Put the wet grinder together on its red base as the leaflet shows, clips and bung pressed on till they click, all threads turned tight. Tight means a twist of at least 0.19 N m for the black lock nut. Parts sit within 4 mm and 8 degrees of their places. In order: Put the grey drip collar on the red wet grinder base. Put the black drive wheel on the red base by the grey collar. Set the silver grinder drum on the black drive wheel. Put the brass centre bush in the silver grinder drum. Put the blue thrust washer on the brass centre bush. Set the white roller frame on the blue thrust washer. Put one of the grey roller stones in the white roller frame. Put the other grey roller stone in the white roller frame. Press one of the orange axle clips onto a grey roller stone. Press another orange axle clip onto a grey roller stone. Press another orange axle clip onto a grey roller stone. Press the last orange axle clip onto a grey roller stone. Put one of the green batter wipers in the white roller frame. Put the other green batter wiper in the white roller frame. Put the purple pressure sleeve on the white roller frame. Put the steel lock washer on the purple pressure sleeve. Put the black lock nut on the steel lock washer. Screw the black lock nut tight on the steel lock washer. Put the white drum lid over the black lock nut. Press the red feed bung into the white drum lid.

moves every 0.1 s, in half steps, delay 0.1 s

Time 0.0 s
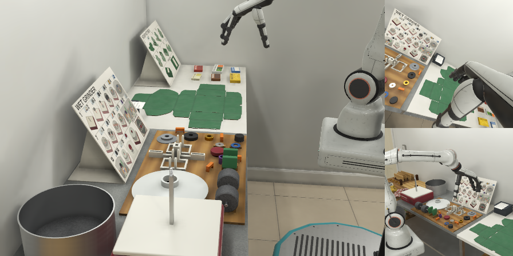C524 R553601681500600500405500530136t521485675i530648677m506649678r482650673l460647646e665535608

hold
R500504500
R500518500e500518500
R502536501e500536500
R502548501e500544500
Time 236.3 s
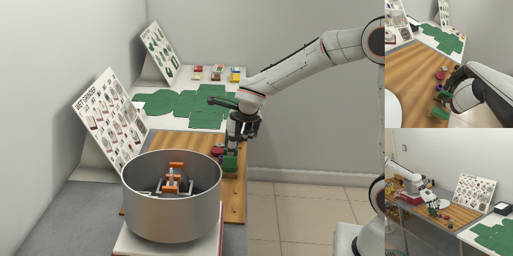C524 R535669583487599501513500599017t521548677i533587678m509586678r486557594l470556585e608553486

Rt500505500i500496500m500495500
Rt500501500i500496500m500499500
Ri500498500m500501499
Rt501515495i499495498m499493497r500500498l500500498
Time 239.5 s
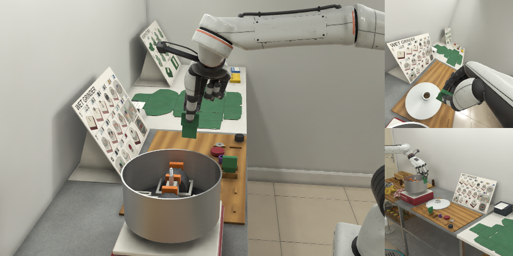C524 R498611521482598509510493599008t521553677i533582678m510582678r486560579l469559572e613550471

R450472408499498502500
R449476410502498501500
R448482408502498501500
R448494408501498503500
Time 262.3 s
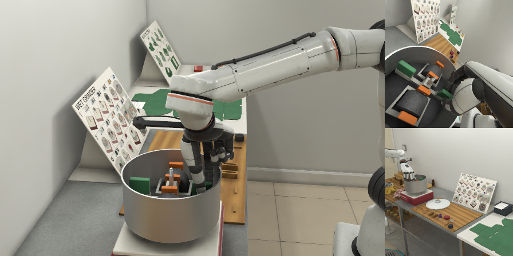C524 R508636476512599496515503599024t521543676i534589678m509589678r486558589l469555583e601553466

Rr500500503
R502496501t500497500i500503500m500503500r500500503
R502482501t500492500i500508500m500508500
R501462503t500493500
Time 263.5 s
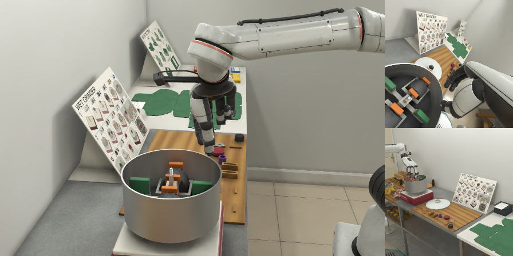C524 R512619499511599496487505599040t521536676i534597678m509597678r486558594l470555584e618550471

R521538602502466505500
R520542600501466507500
R519542597501468507500
R520544600501468507500
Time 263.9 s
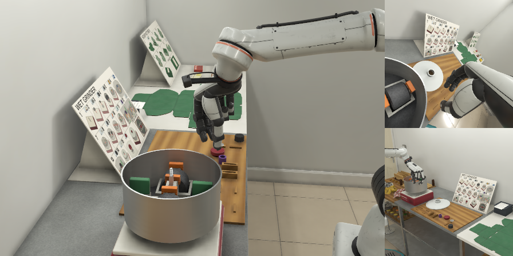C524 R516628521510599498461506592040t521536676i534597678m509597678r486558594l470555584e628550470

R518544599502468505500
R519544597504468506500
R519544597503468508500
R518544594501468507500
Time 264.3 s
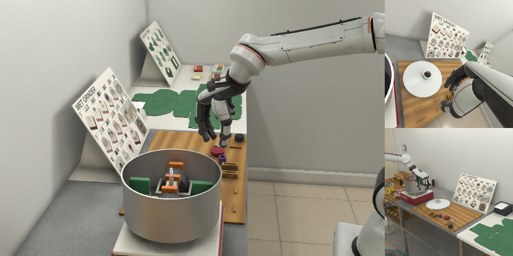C524 R520638542507600499439505579040t521536676i534597678m509597678r486558594l470555584e627550469

R517540592502470505500
R518538585502474505500
R517538583502474505500
R515538582502474505500
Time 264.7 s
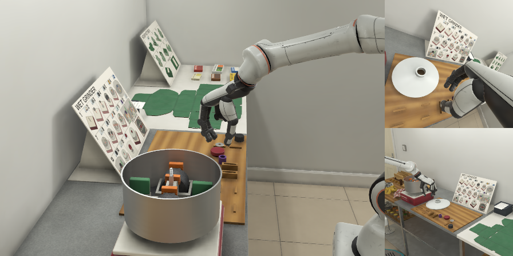C524 R524647561505600500423504563040t521536676i534597678m509597678r486558594l470555584e619550475

R516540580502476505500
R516544580500474504500
R516552585500472504500
R515558586499472506500
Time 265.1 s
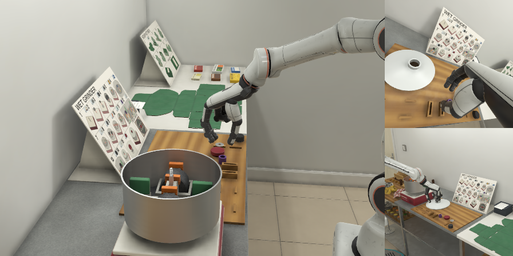C524 R527657579503600500411503546040t521536676i534597678m509597678r486558594l470555584e611552489

R514564579500474504500
R512568569500478504500
R509560546500486504500
R507546523501494503500
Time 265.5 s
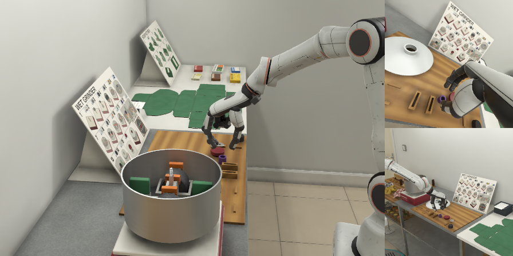C524 R530671594501600499405501530040t521536676i534597678m509597678r486558594l470555584e605559506

R502526505502498501500
hold
hold
hold
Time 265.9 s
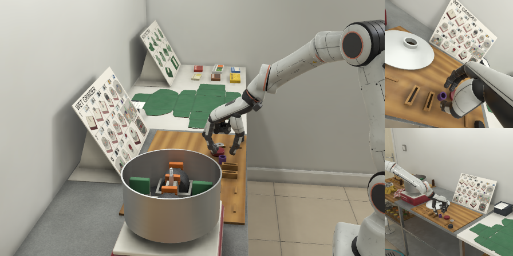C524 R530674595501600500404501529040t521536676i534597678m509597678r486558594l470555584e604560508

hold
hold
R499500497
hold
hold
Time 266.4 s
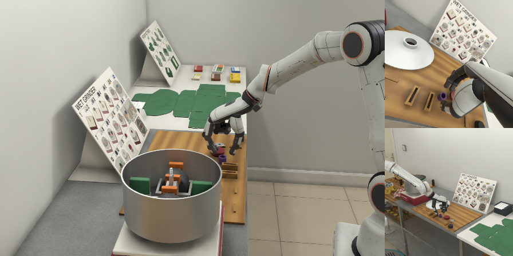C524 R530674595501600500404501530040t521536676i534597678m509597678r486558594l470555584e604560508

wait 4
R501506498
R501518498
R499526497
R498526499
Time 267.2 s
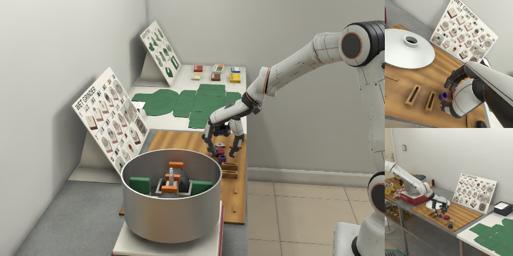C524 R530678594501600500404501529040t521536676i534597678m509597678r486558594l470555584e603561510

R500520500
R501514498
R501506498
hold
